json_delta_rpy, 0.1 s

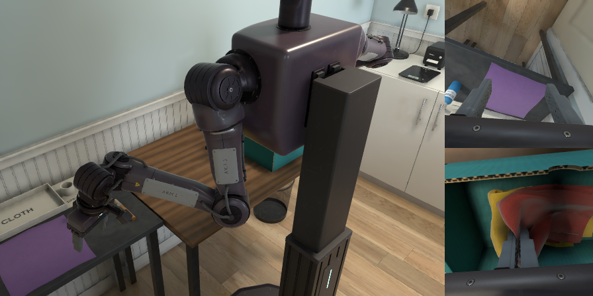R 384 -448 835, 22 0 -97, 0 100 0, 4. L 235 501 990, 27 10 -96, -35 93 -1, 72. Base. Camera -505 721 1720, 62 -56 -55, -67 -74 0

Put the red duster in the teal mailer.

{"right": {"position": {"x": -0.1, "y": -4.4, "z": -7.8}, "rotation": {"roll": -0.2, "pitch": 0.5, "yaw": 0.0}, "grip": 0.05}}
